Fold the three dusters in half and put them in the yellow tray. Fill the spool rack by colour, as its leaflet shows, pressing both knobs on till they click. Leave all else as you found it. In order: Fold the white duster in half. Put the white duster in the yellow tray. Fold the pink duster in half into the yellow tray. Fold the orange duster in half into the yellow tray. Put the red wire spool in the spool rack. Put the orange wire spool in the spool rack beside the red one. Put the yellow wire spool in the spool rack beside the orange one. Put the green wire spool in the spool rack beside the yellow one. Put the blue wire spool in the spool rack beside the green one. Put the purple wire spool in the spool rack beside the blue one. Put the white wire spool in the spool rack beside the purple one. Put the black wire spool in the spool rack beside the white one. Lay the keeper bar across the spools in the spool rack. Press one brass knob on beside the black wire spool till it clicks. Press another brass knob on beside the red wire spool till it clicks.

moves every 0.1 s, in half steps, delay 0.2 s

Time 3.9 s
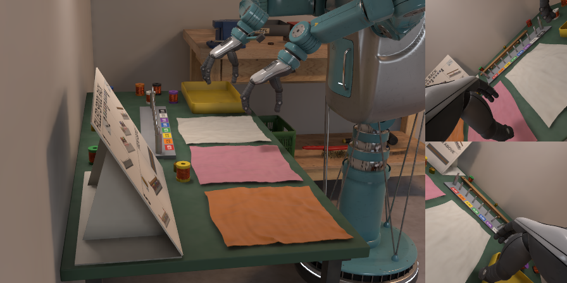C519 R509600673500600500402500480067t515506624i521588626m504588625e537549752 L536603609501600500598499520067t515495624i521412626m504412625e618522578

R488568489 L431554540
R490576492e507536489 L449566532
R495572496e506532491 L466566521
R500558500e507528496 L480554513
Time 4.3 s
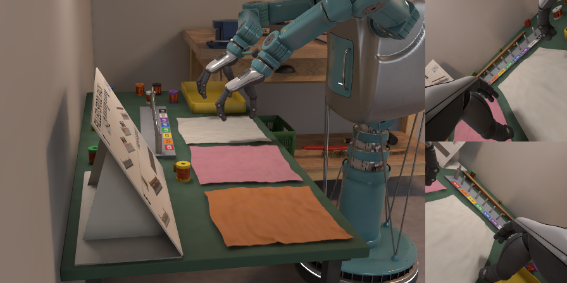C519 R506612671500600500402501480067t515506624i521588626m504588625e538555749 L520612619501600500598499520067t515495624i521412626m504412625e595522587

R500542500e506522499 L485542507
R500526500 L490526504
L497512502
hold
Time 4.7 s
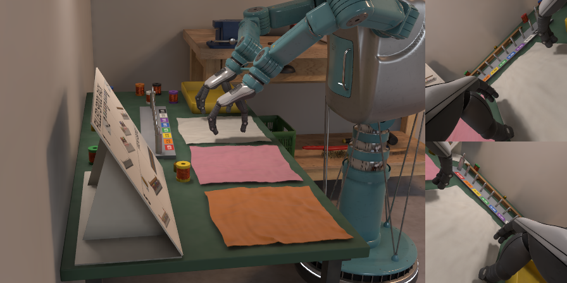C519 R506623671500600500402500480067t515506624i521588626m504588625e540561748 L516623622500600500598500520067t515495624i521412626m504412625e587530591

hold
hold
L509492492
L519480486
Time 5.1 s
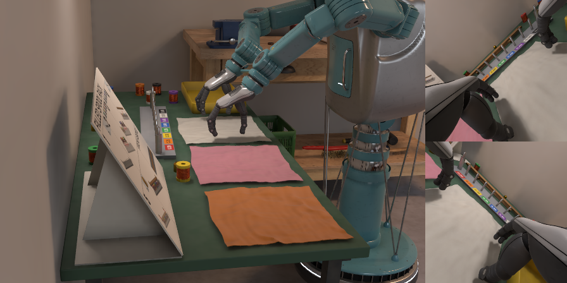C519 R506624671500600500402500480067t515506624i521588626m504588625e540562747 L516624622500600500598500520067t515495624i521412626m504412625e586531592

L533468477
L543460474
L551454468
L556448465
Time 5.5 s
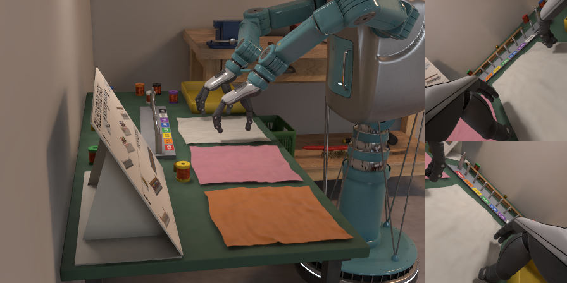C519 R506624671500600500402500480067t515506624i521588626m504588625e540562748 L521619618500600500598500520067t515495624i521412626m504412625e591529589

L557446462
L557446462
L558448464
L558448464
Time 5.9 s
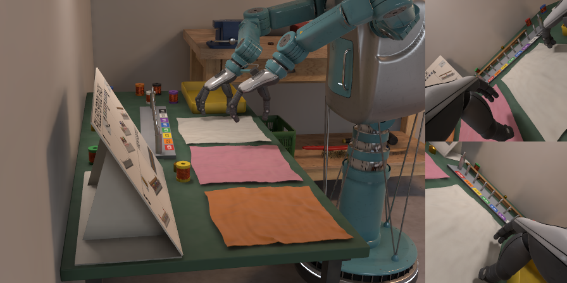C519 R506624671500600500402500480067t515506624i521588626m504588625e540562748 L532608611500600500598500520067t515495624i521412626m504412625e606523581

L551454468
L541462475
L530472479
L521480485
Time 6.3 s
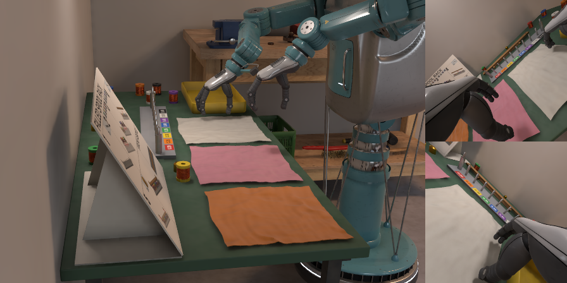C519 R506624671500600500402500480067t515506624i521588626m504588625e540562748 L543598604499600500598501520067t515495624i521412626m504412625e626524576

L512490493
hold
hold
hold
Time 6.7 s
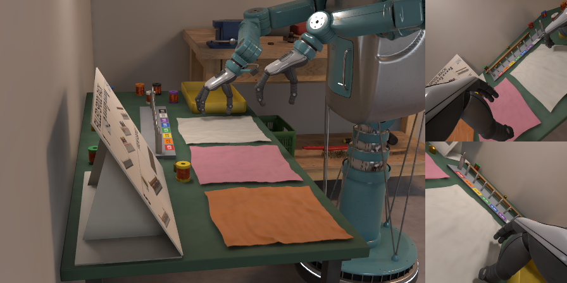C519 R506624671500600500402500480067t515506624i521588626m504588625e540562748 L547594602500600500598500520067t515495624i521412626m504412625e635529574

hold
L500500496500498500500
L502500487501494502500
L502500477501492502500
L504502469501490502500e521518496
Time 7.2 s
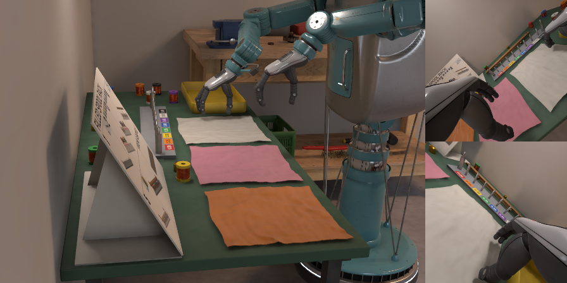C519 R506624671500600500402500480067t515506624i521588626m504588625e540562748 L547594601500600500598500520067t515495624i521412626m504412625e635529574

L507506465501486502500e520520497
L507510463504484502500e524530497
L506514461506484501500e520538497
L506518464507484503500e519544500
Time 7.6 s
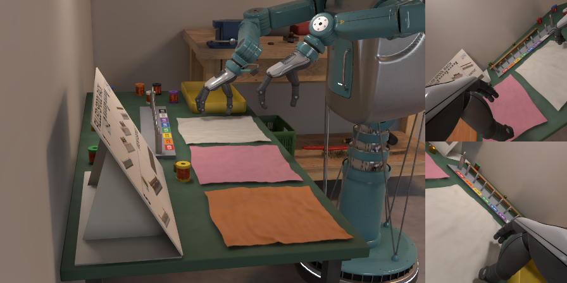C519 R506624671500600500402500480067t515506624i521588626m504588625e540562748 L548595596499600501596501528067t515495624i521412626m504412625e638533573

L503522470507484503500e512550497
L499528479508486502500e510556501
L491534489510488501500e498574504
L482536502512490500500e488564503
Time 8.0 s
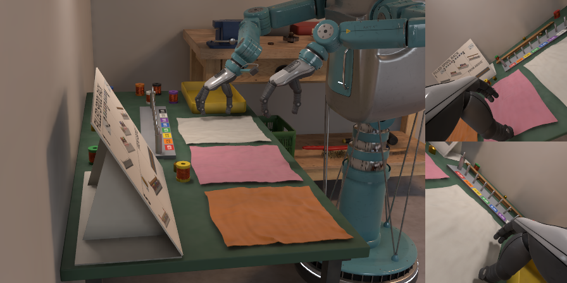C519 R506623670500600500402500480067t515506624i521588626m504588625e540561747 L549598588496600505592501539067t515495624i521412626m504412625e643542572

L473532517509494499500e472556503
R501500502 L469532529509500499500e462556507
L457530541509504499500e451554509
L452524548506506499500e444546511
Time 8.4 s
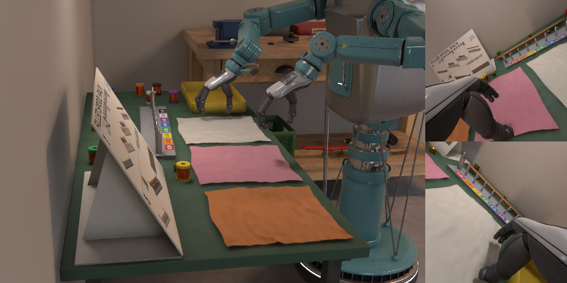C519 R506624671500600500402500480067t515506624i521588626m504588625e540562747 L546606589496599513589498545067t515495624i521412626m504412625e640555573

L448516556502510499500e435538512
L446508561497514499500e431526514
L445502563494514499500e427514515
L446494561493514500500e428506516
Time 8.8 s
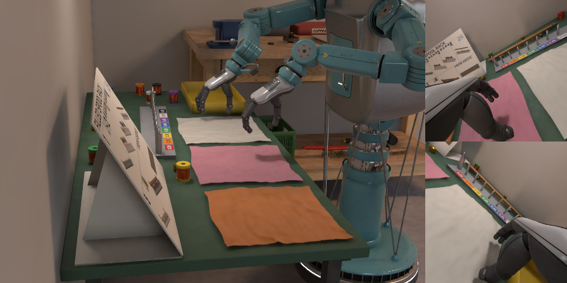C519 R506624671500600500402500480067t515506624i521588626m504588625e540562748 L536611599498598517591495541067t515495624i521412626m504412625e629565575

L451490558491516501500e433500518
L457486552491516501500e438494517
L462484545488514500500e444488516
L467484537487512501500e448484515
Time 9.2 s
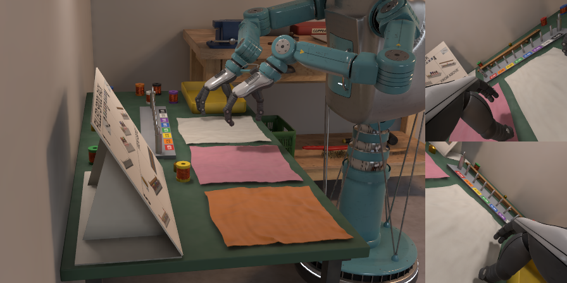C519 R506624671500600500402500480067t515506624i521588626m504588625e540562748 L525610611500599512595496531067t515495624i521412626m504412625e614567579

L472484531489510502500e459484514
L480488524491506501500e468486513
L484490517493504500500e477490509
L490492511496504500500e486490504
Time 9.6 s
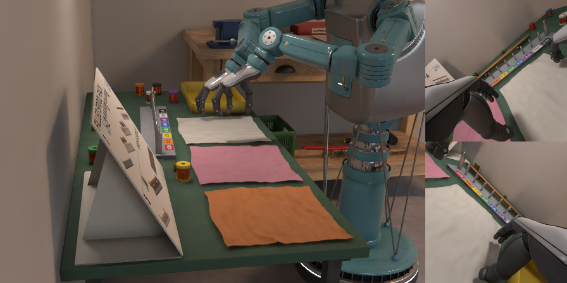C519 R506624671500600500402500480067t515506624i521588626m504588625e540562748 L518607619500600504597499522067t515495624i521412626m504412625e603564582

L495498503498502501500e496498500
hold
hold
hold
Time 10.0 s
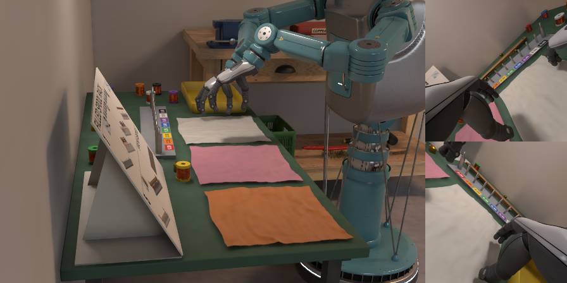C519 R506624671500600500402500480067t515506624i521588626m504588625e540562748 L516606622500600500598500520067t515495624i521412626m504412625e599563583

R500502500 L500510500
L500522500
R500504500 L501536502
R498506501 L501544502
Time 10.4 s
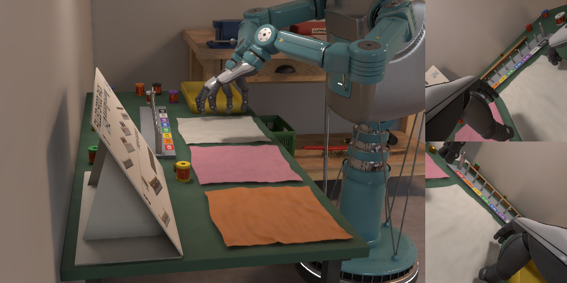C519 R506624671500600500402500480067t515506624i521588626m504588625e540562748 L516607622500600500598500520067t515495624i521412626m504412625e599563584

R499508503 L499554503
R499508503 L498558501
R498506501 L498552501
R498506501 L500544500
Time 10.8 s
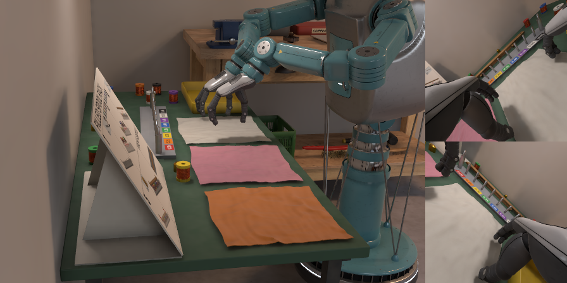C519 R506625671500600500402500480067t515506624i521588626m504588625e540562748 L516617622500600500598500520067t515495624i521412626m504412625e600567584

L501534502
L501524502498500501500
R500502500 L500512500
hold
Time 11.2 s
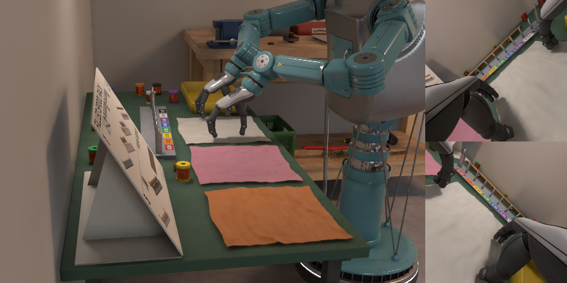C519 R505626671500600500402500480067t515506624i521588626m504588625e540563748 L516625622500600500598500520067t515495624i521412626m504412625e600571586

R500500500
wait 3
L500500500
R500504500 L500502500
R500506500 L500506500
R500508500 L500508500
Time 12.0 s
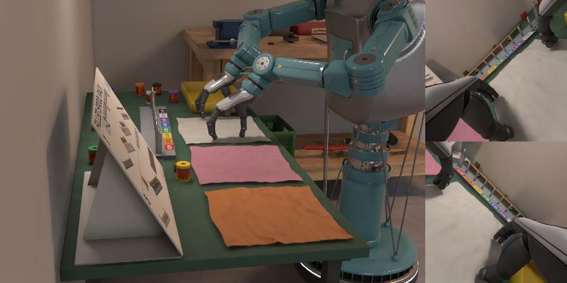C519 R505626671500600500402500480067t515506624i521588626m504588625e540563748 L515626622500600500598500520067t515495624i521412626m504412625e601572586

R500508500 L500508500
R500508500 L500508500
R500506500 L500508500
R500506500 L500506500
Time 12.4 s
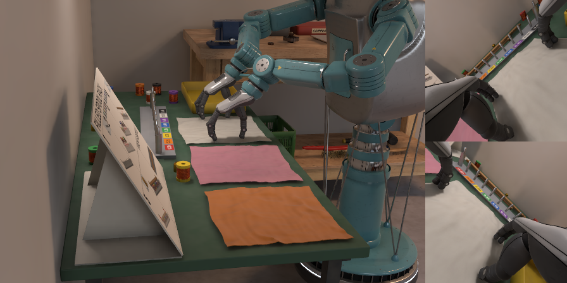C519 R505628671500600500402500480067t515506624i521588626m504588625e541564748 L515627622500600500598500520067t515495624i521412626m504412625e601572586

R502508499 L500506500
R502508499 L500508500
R502508499 L500508500
L502510499m500499500
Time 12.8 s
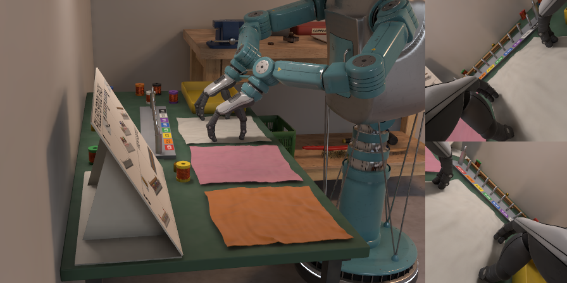C519 R505629671500600500402500480067t515506624i521588626m504588625e541565747 L515629622500600499598501520067t515495624i521412626m504412625e601573587

R500508500
Li500499499
Rt501499500
hold
Lm500499501
hold
Rt501505500i500497499m500495500 Lt500494501i500507501m500505501
L502508499t500494500
Ri500496500 Lm500505500
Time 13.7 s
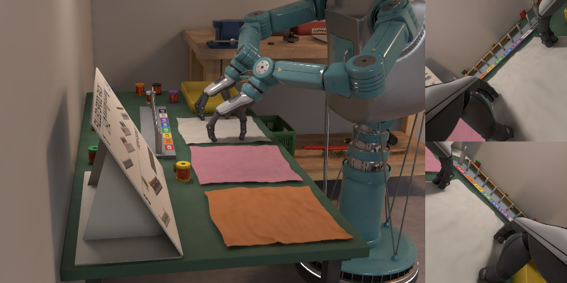C519 R505629671500600500402500480067t515506624i521588626m504588625e541565747 L515629622499600499598501520068t515495624i521412625m504412625e601573587

Rt500506500i500494500m500500501 Lt500496500i500505500m500501500
Lt500495500i500504500
Ri500495500 Li500505500
Rt500505500i500495500 Li500505500
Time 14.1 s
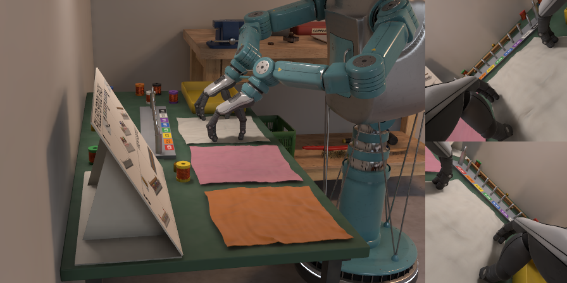C519 R505629671500600500402500480064t515507624i521583625m504588625e541565747 L515629622499600499598501520062t515492624i521418626m504413625e601573587

Rt500505500i500495500 Lt500495500i500505500
Ri500495500 Lt500495500i500505500
Rt501505500i500495500 Lt500495500i500506500
R500506500i500496500 Lt500495500
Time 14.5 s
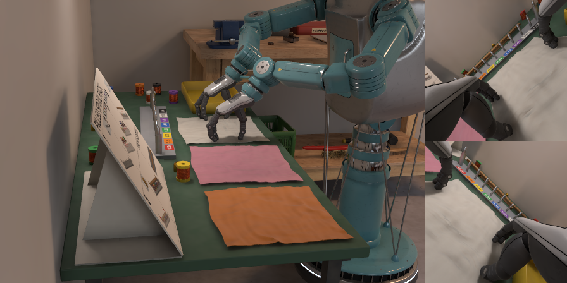C519 R505629671499600500402499480058t515509624i521576625m504588625e541565747 L515629622499600499598501520059t515491624i521421626m504413625e601573587

Rt501505500i500496500 Lt500495500i500501499
R500508500t500505500i500496500 Li500501499
Rt500505500i500496500 Lt500495500
Ri500496500
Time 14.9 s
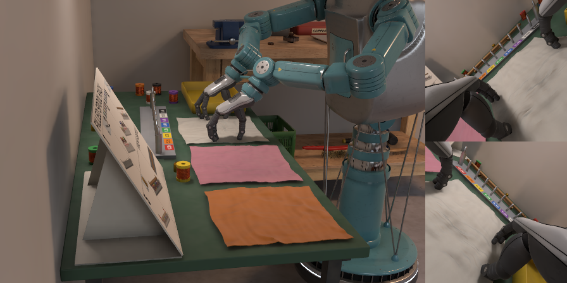C519 R505629671499600500402499480053t515512624i521571625m504588625e541565747 L515629622499600500598501520057t515489624i521422626m504413625e601573587

Rt500505500i500496500 Lt500495500m500501500
Rt500505500i500496500
Rt500505500i500496500
Rt500505500i500496500 Lm500501500
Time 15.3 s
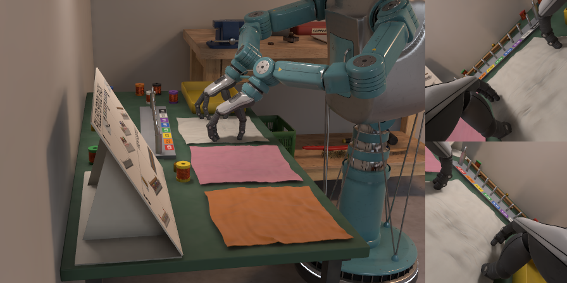C519 R505629671499600500402499480049t515513624i521566625m504588625e541565747 L516629622499600499598501520056t515488624i521422625m504412625e601573587

R500508500t500506500i500496500 L499508498
Ri500496500 Lt500499500
Ri500495500 Lt501483498i500510499m500506500
Rt500501500i500495500m501500500 Lt503466492i499521496m500512499
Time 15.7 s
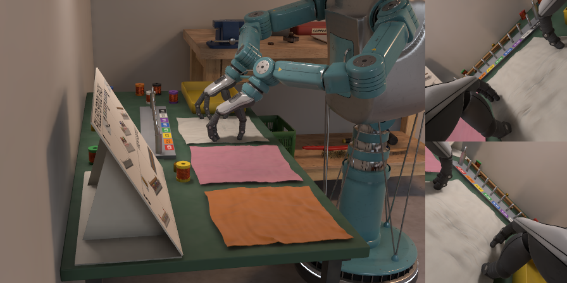C519 R505629671500600500402500480046t515514625i521561625m504589625e541565747 L516629622499600500598501520056t515488624i521422625m504412625e601573587

R500506500i500495500 Lt505454484i499528491m500517497
Ri500495500 Lt504463484i499525491m501519496
R500508500i500495500 Lt502478490i500517494m501517497
Ri500494500 L502506499i500518494m500512498
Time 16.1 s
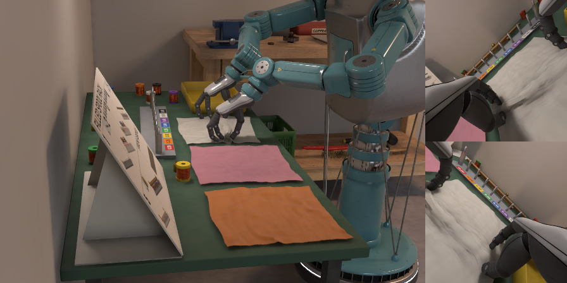C519 R505629671500600500402500480043t515514625i521556626m504589625e541565747 L515629622499600499598501520013t517459619i520442621m504420624e601573587

Ri500493499 L502508499t503485493i500520492m500510498
Rt501509499i500493498m500497500 Lt502483491i498522490m500508498
Rt502527494i498483492m500491499 Lt503481490i499524489m500507499
Rt504542487i497477487m500484498 L503510498t505480489i502525489m500507499
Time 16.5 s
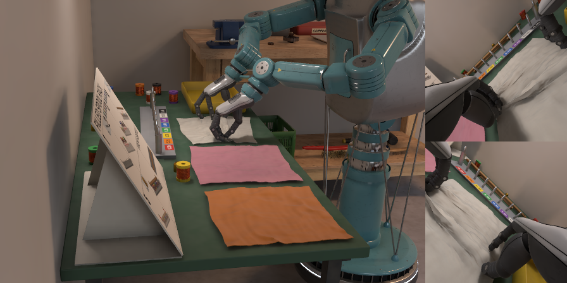C519 R505629671500600500402500481041t515514625i521552626m504588625e541565747 L515629622499600500598501520000t517450616i521443623m504437621e601573587

Rt505542483i497476485m500481497 Lt504479488i499525488m500507498
Rt504536484i496478486m500485497 Lt504478487i499527487m501507498
R500506500500500500500t505537483i496477485m500491498 Lt504477486
R499508503t506536483m500493499 Lm501507498
